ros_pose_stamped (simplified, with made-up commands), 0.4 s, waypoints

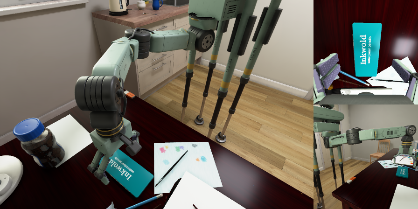R 821 277 62, 0 0 -100, -95 -30 0, 120. Camera 874 541 491, -43 -62 -65, -81 58 -1
pose: {position: {x: 0.8214, y: 0.2768, z: 0.0619}, orientation: {x: -0.806, y: 0.592, z: 0.001, w: 0.000}}
gripper: {position: 0.1199}

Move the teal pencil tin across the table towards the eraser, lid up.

pose: {position: {x: 0.8213, y: 0.2768, z: 0.0419}, orientation: {x: -0.806, y: 0.592, z: 0.001, w: 0.001}}
gripper: {position: 0.0959}
